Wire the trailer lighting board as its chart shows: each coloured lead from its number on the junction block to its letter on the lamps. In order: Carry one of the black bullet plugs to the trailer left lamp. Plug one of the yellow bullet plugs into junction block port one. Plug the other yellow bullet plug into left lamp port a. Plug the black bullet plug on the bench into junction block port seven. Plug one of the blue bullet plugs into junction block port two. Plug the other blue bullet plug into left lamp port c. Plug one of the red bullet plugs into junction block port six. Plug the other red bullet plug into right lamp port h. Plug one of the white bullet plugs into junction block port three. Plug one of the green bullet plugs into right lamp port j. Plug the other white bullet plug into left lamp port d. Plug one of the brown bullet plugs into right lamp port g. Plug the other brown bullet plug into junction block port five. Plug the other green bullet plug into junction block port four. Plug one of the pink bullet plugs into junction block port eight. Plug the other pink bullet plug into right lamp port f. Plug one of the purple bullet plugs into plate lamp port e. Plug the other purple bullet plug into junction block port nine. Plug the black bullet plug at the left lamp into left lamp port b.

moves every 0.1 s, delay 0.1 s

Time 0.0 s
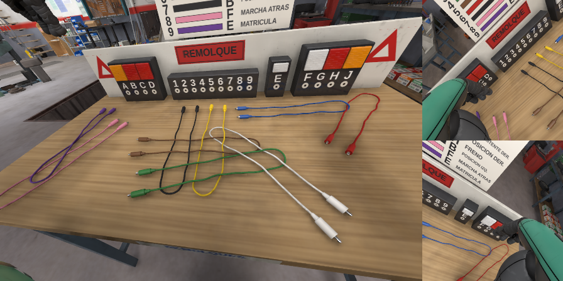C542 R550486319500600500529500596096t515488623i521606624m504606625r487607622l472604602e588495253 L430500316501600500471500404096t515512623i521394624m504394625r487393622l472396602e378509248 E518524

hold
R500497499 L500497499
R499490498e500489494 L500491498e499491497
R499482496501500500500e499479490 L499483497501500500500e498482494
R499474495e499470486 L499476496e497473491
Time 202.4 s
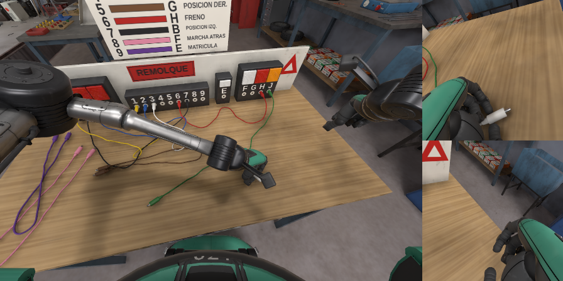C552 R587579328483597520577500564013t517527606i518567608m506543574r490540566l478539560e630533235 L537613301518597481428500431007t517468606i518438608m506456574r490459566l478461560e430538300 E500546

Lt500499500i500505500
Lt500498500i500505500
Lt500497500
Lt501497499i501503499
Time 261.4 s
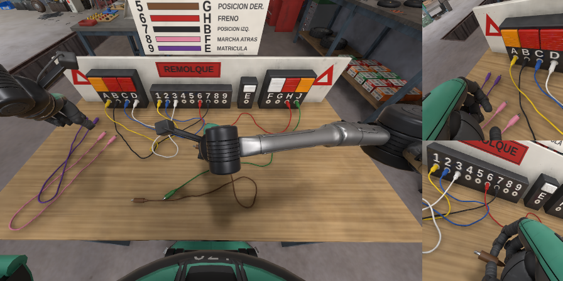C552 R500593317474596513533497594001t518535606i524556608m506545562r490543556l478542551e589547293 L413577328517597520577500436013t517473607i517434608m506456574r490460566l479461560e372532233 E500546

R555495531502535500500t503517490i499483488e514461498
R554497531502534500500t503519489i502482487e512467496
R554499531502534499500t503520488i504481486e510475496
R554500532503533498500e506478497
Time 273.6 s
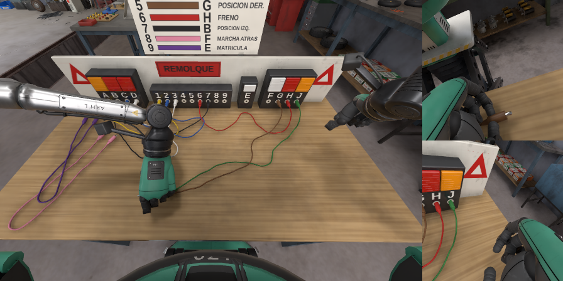C552 R588579328483597520576500564013t517527606i517567608m506543574r490540566l479539560e630533234 L462601282475597495481500598000t517465606i520444608m506456567r490460560l479460554e401523286 E500546

hold
Lm500500497r500499498l500499498
L501495503500503500500
L502485508501507500500
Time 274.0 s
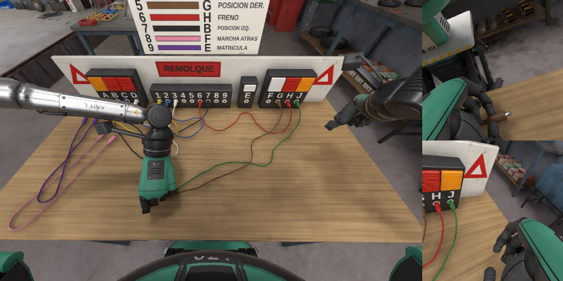C552 R588579328483597520576500564013t517527606i517567608m506543574r490540566l479539560e630533234 L462600282475597495482500598000t517465606i520444608m506456564r490459557l478459552e401523286 E500546

L505478519502516501500t502491495m500499499r500499499l500499499
L509477531504526502500
L512482541504534502500t502490495i501511494
L513487545505536501500t502488494i501513492r499499499
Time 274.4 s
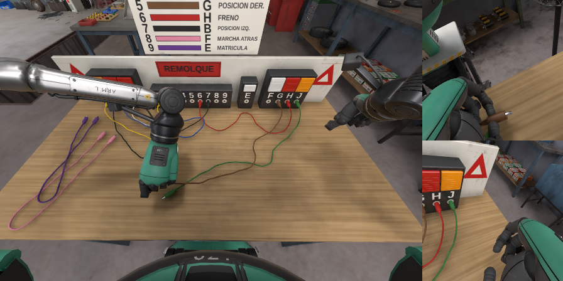C552 R588579328483597520576500564013t517527606i517567608m506543574r490540566l479539560e630533234 L465592294474596508514496599001t518465606i521444608m506455563r490458556l478458551e410518292 E500546

L512491546505537500500t502486492i501514490e535490514
L512494546506537500500t503483490i501516488e530489510
L511496547506538499500t503481489i502517488r500499500
L511498549506538498500t503480488i504519487
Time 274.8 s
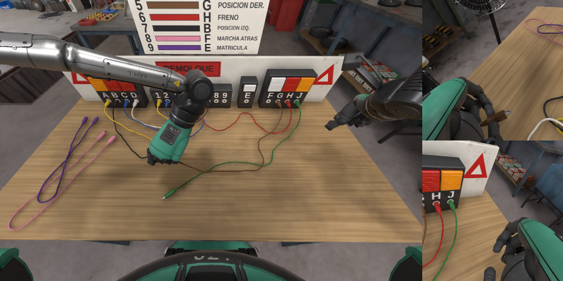C552 R588579328483597520576500564013t517527606i517567608m506543574r490540566l479539560e630533234 L469590310481595524554490583000t518465606i519444607m506455563r490458556l478458551e420515296 E500546

L511500551505538498500
L511503552505537497500
L511505554505537496500
L511506557505537496500
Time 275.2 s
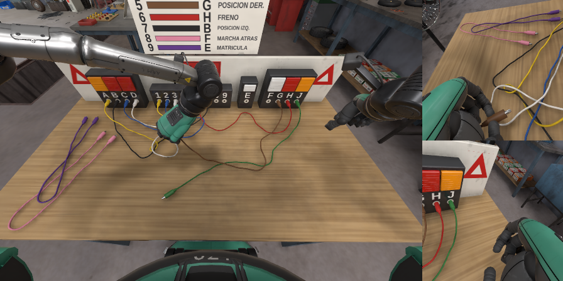C552 R588579328483597520576500564013t517527606i517567608m506543574r490540566l479539560e629533234 L475590334503593536590482539000t518465606i519444608m506455563r490457556l478458551e426514297 E500546

L511509558504535496500e502502501
L511513559503532496500
L510515554502525497500
L507516543502515498500
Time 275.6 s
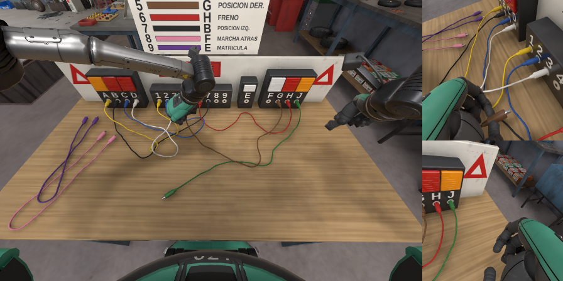C552 R588579328483597520576500564013t517527606i517567608m506543574r490540566l479539560e630533234 L480594354521592534597477501000t519465606i519444608m506455563r490457556l478458551e427515298 E500546

L505514529
L502512517501502499500
L501508509
Lt502484491i504515490r500500499l500500499
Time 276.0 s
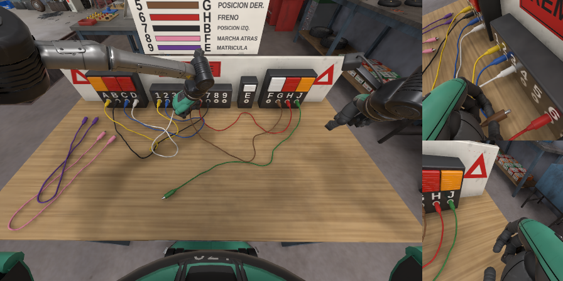C552 R588579328483597520576500564013t517527606i517567608m506543574r490540566l479539560e629533234 L482599365525591533597476492000t519465606i519444608m506455563r490457556l478458551e431520300 E500546

Lt501488494i502512493m500499499r500499498
L499500500t501492496i502509495r500499499
hold
Lt501491495
